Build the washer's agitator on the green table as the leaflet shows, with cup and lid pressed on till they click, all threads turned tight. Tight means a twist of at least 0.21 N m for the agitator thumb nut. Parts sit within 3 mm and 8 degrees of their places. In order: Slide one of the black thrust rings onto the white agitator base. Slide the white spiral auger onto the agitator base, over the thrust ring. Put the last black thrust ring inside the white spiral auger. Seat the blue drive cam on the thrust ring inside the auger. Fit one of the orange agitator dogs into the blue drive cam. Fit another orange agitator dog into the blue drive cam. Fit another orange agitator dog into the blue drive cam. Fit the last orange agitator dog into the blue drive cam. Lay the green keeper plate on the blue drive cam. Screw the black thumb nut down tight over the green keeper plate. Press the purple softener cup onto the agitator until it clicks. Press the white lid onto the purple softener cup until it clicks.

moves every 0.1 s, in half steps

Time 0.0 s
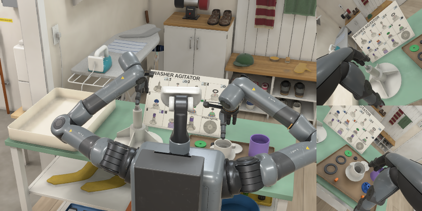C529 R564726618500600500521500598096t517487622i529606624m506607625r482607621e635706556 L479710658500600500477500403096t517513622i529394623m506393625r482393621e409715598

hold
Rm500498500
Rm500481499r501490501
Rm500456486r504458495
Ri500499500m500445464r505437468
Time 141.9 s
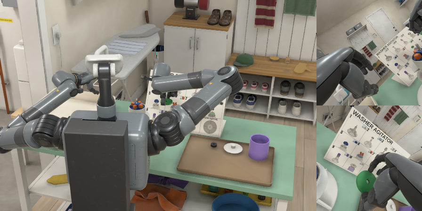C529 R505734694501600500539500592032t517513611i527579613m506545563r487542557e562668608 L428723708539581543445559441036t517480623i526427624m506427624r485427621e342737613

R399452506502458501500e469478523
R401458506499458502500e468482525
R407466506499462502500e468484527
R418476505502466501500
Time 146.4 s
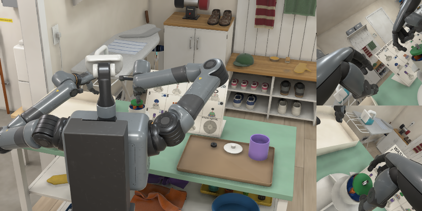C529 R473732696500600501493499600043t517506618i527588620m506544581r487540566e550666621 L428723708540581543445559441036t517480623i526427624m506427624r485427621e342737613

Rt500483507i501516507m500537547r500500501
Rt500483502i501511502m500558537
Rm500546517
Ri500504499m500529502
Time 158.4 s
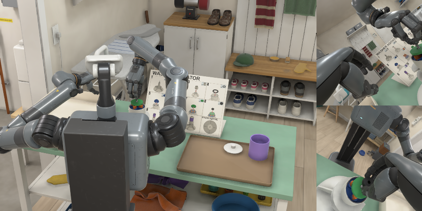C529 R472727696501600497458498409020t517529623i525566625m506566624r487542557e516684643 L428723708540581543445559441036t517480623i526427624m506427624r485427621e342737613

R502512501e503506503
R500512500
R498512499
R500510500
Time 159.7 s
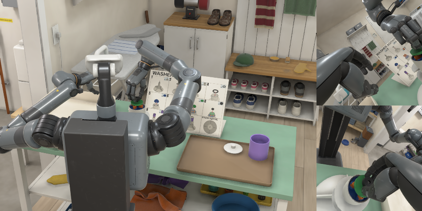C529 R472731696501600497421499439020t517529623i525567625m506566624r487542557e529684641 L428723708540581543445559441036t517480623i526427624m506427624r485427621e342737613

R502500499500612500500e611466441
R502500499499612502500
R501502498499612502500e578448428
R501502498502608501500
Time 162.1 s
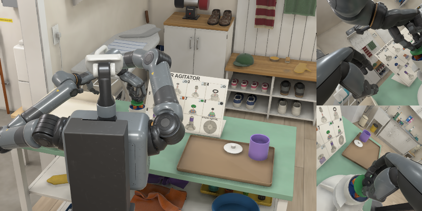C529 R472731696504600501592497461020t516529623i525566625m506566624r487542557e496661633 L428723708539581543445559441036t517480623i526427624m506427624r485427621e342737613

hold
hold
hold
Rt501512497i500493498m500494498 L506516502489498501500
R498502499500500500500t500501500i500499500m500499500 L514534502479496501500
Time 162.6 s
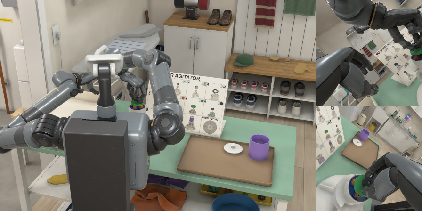C529 R472731696503600501592497460021t517529623i525567625m506566624r487542557e495661634 L429724708539582541445557439036t517480623i526427624m506427624r485427621e342737613

Rt500499500i500501500m500501500 L520550503471494500500
R498502499500496500500t500499500i500501500m500501500 L524560504466492501500
R498502499499472502500t500498500i500502500m500502500 L529574506463492500500
R501500498499444502500t500497500i500502500m500502500e524464480 L534586505461492498500
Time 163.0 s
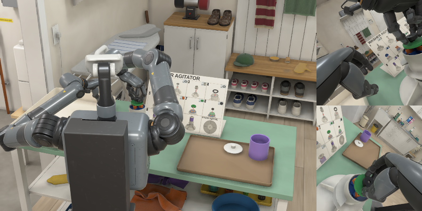C529 R472731696503600501595497468025t517527623i526569625m506569625r487542557e496660633 L434738708537590522448540424036t517480623i526427624m506427624r485427621e347738618

R501498498499416502500t500496500i500503500m500503500 L539594502457492497500
R501498498498398501500m500503500 L539596502458490495500
R501498498498390501500i500501500e574452462 L539598500458490495500
R502500499499390502500t500499500m500500499r500499505 L540598498458492493500
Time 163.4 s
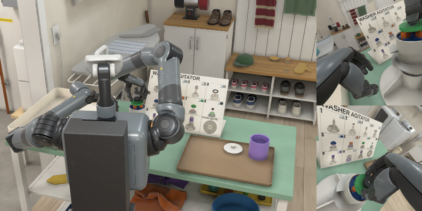C529 R472731696501600500593499538032t516524623i526572625m506572625r487542557e508650626 L442759708540592495455514412036t517480623i526427624m506427624r485427621e355744624

R502498499499390502500t500499500m500499500 L538588496469494494500
R502498499498390501500t500499500r500499505e601490465 L538580491480496497500
R502500499498388501500r500499505 L532570488
R501500498499390502500r500499505e601518469 L526558488
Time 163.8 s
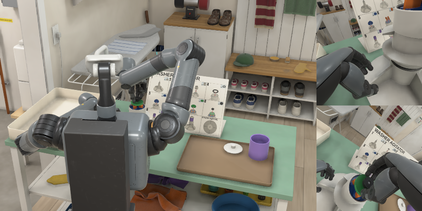C529 R472731695501600499535501594032t516523623i526572625m506571625r487541563e529648619 L450776706543588480458500409036t517480623i526427624m506427624r485427621e362749625

R502500499499392502500 L519544491
R504500501499396502500e576532479 L514532493
R506500502501408502500 L509518496
R503498503501416502500 L502506499
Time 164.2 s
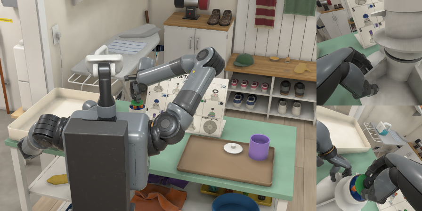C529 R472731694501600499460501591032t516523623i526572625m506571625r487540567e545654614 L454784704543588481458501409036t517480623i526427624m506427624r485427621e364753623

R501500502499420502500e549566517
R503500503500420500500e549592532
R508502502500418500500e537602539
R506502502498412499500e514602547
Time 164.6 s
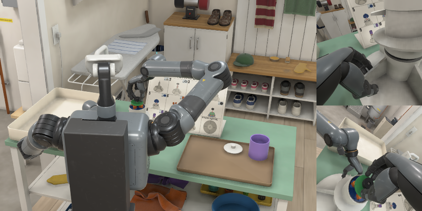C529 R472731695501600500415501552032t516523623i526572625m506571625r487540567e555671620 L454784704543588481458501409036t517480623i526427624m506427624r485427621e364753623

R504502501498400499500
R502502501498392501500
R498500501499388502500
R498502501500386500500
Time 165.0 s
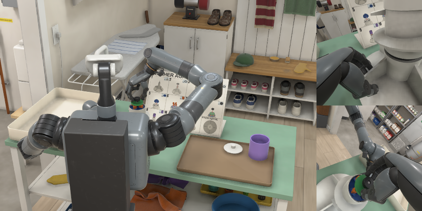C529 R472731695500600500402500478032t516523623i526572625m506571625r487540567e547686632 L454784704543588481458501409036t517480623i526427624m506427624r485427621e364753623

R500502500499386498500e391520560
R500502500499394498500e386500548
R498500499499412498500
R499498498499436498500
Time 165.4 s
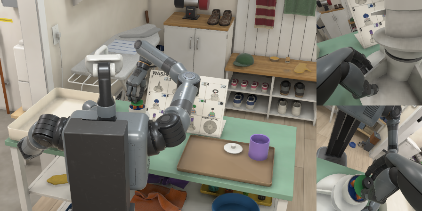C529 R472731696499600499445499417032t516523623i526572625m506571625r487540567e526689643 L454784704543588481458501409036t517480623i526427624m506427624r485427621e364753623

R501500498501468496500
hold
hold
hold
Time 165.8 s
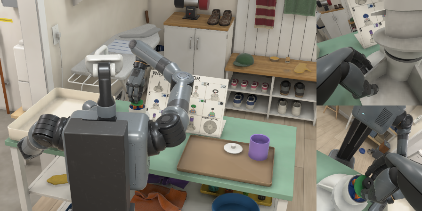C529 R473731695500600500457500410032t516523623i526572625m506571625r487540567e521689644 L454784704543588481458501409036t517480623i526427624m506427624r485427621e364753623

R500496500t500504500i499494500m500495500 L500500500500498500500t500496500i500504500m500504500r500505500
R501496502 L501498502t500495500
Ri499494500m500495500 L504498501i500504500m500504500r500505500
R502500501500504500500t500503501i500496500m500498500 Lt500496500i500504500m500504500r500505500
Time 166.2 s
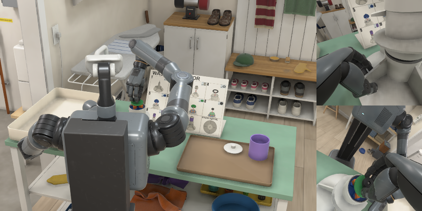C529 R473730696501600500457500410025t516526623i525567625m506568625r487540567e521689644 L454783704543588481459501409028t517475623i526431624m506431624r485431621e364753623

R502500499501528498500t501500500i500497499e529492493 Lt500497500i500504500m500504500r500505500
R501500498501556498500t502515496i499491497m500492497r500500499 Lt500497500i500504500m500504500r500505500
R500500500500582500500t504529489i499484495m500485494r500500497 Lt500497500i500504500m500504500r500505500
R502498501499604502500t504533487i499483494m500484493e606484454 Lt500497500i500504500m500504500r500505500
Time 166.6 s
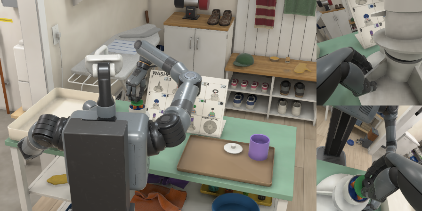C529 R472730695502600500427501432021t517528623i525565625m506566624r487540565e532688640 L454783704543588481459501409020t517472623i525436624m506436624r486438621e364753623

R501498498502612501500t503531488i499482494m500484493r500500497 L500500500t500496500i500504500m500504500r500505500
R501498498502612501500t503528489r500500497e595462432 Lt500496500i500504500m500504500r500506500
R499498498501610502500t503526490i499484495m500486494r500500497 Lt500496500i500504500m500504500r500506500
R499498498501608502500t503522492i499487496m500488495r500500497 Lt500496500i500505500m500504500r500501500
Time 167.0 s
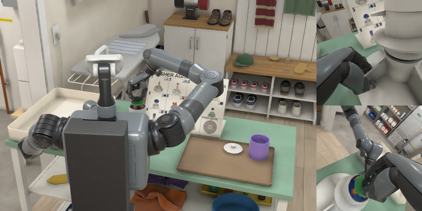C529 R473731695502600499400502507020t516528623i525565625m506566624r487540562e551680628 L454783705543588481459501409010t517468623i525441625m506441624r487443622e364753623

R498498499501598502500t503520494i499488497m500489496r500500497e527436445 L500502500t500496500i500505500m500505500r500500499
R498498499502588501500t503519494i499489497m500490496 L500504500t500496500i500505500m500505500
R498498499502584501500t503518495m500491497r500501498 L499506498t500496500i500500499m500499500
R496498499500584500500t502517495i499490497e487452480 L499508498t500498499i500503499m500501499
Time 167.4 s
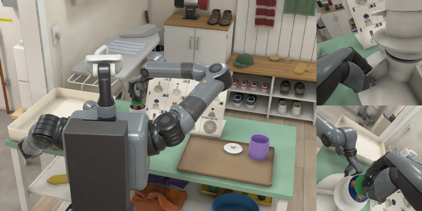C529 R472731695501600499427502568021t516528623i525565625m506566624r487540558e555668618 L454784705543588481459501409004t517464624i524444625m506444625r487443621e365753623

R498498499500584500500t502516495r500501499 Lt502480492i499512495m500506497r500503499
R498498499500590500500r500501499 L500506500t504466482i498522490m500512494r500505498
R498498501502600499500t503517495r500501499 Lt506459475i498526486m500514493r500506498
R498498501502610499500t503519495i499489497m500490496r500501499e432468531
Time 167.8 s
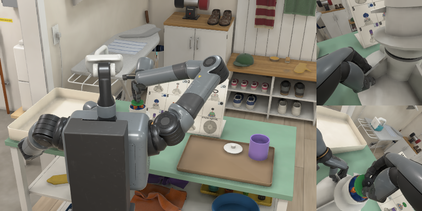C529 R472731695501600499486501599021t516528623i525565625m506566625r487542557e548662619 L454785704543588481459501409000t517462623i524446624m506445624r487445620e365753623

R498498501500612500500t503521494i499488497m500489496r500501499
R497498503500612500500e402476540
R497498503501614498500t503520494i499488496 Lt507461476r500505498
R498500501499614498500t503519494i499489496m500491496e393494537
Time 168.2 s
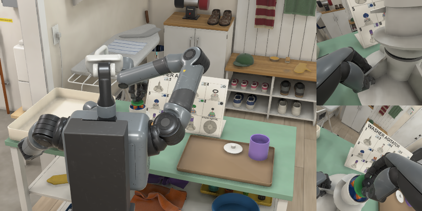C529 R472731696500600500564500577021t516527623i525564625m506565625r486543556e529657627 L454784704543588482459501409000t517461622i524446624m506445624r487445620e365753623

R499500502499612498500t502518495i499490497m500492497e393500529
R500498500499612498500t502517495i499491497
R498500499498612499500t503518495e401520521
R498500499498602499500e397510507
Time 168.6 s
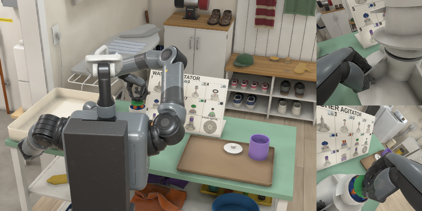C529 R473731696501600500600499504021t516527623i525564625m506565625r486543556e508659633 L454785704543588482459501409000t517461622i524446624m506445624r487445620e365753623

R498498499498582499500e409510500
R496498499500558500500
R496498499500526500500t503519494i499490497m500491496
hold
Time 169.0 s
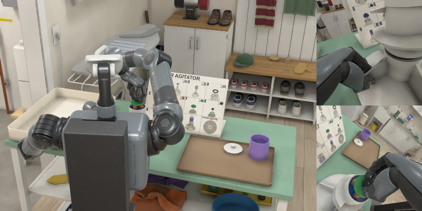C529 R473731696502600500592499461021t517528623i525565625m506566625r486543556e496661633 L454785705543588482459501409000t517461622i524446624m506445624r487445620e364753623

hold
Rt502519494i499488497m500490496
Rt501515496i499491498m500492497
Rt500505499i500497499m500497499
Rt500499500i500500499m500501500
Rt500499500i500501500m500501500
Rt500498500i500501500m500501500
R500500500t500498500i500502500m500502500
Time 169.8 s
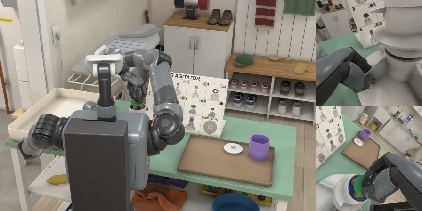C529 R472730696501600500592499462026t517526623i525568625m506568625r486543556e496661633 L454784705543588482459501409000t517461622i524446624m506445624r487445620e364753623

Rt500496500i500503500m500504500
Rt500497500i500503500
Ri500503500r500500501
Rr500499505
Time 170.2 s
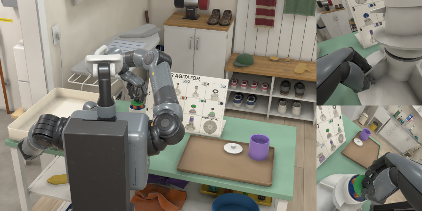C529 R472730696501600500592499462032t517523623i526572625m506572625r486543557e496661633 L454784705543588482459501409000t517461622i524446624m506445624r487445620e364753623

Ri500500499
Rr500499505 Lr500506497
R500500500500496500500r500499505
R500500500500474500500r500499505
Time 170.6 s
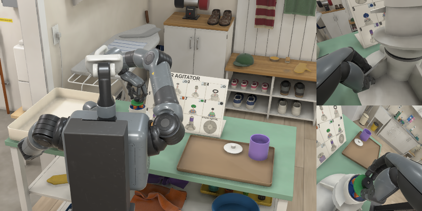C529 R472730696501600500594499465032t517523623i526571624m506572625r487541564e496661633 L454785705543588482459501409000t517461622i524446624m506445624r487445620e364753623

R500500500500446500500e520466480
R500500500499416502500m500500499
R500500500499398502500
R501498498500392500500e571452461
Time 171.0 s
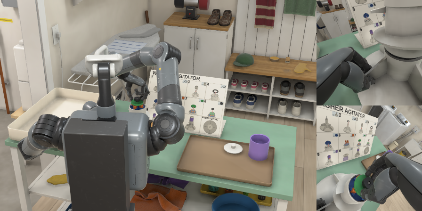C529 R472731696501600499596499529032t517523623i526571624m506572624r487541566e505652628 L454785704543588482459501409000t517461622i524446624m506445624r487445620e365753623

R501500498500390500500
R499500498499388502500e593474461
R501500498499390502500
R502500499499390502500e604504466
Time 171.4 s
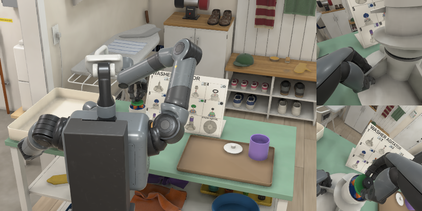C529 R472731695501600499543501590032t517523623i526571624m506572624r487541566e524647620 L454785704543588482459501409000t517461622i524446624m506445624r487445620e365753623

R502502499499390502500
R502502501501394502500e592528475
R504502501501398502500
R504500501499408502500
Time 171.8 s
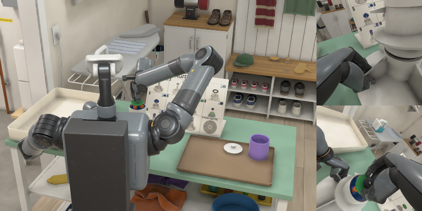C529 R472731694501600499466501594032t517523623i526571624m506572624r487541566e543652615 L454785704543588482459501409000t517461622i524446624m506445624r487445620e365753623

R503500503499418502500
R503500505499420502500e549568517
R503500505499420502500e552594531
R508502502500418500500e537604539
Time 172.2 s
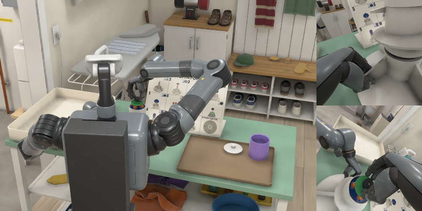C529 R472731695500600499419501559032t517523623i526571624m506572624r487541566e553665618 L454785704543588482459501409000t517461622i524446624m506445624r487445620e365753623

R506502502500414500500e514602547
R504502501498402499500
R501502502498392499500 Lt508461477
R499502502498388499500
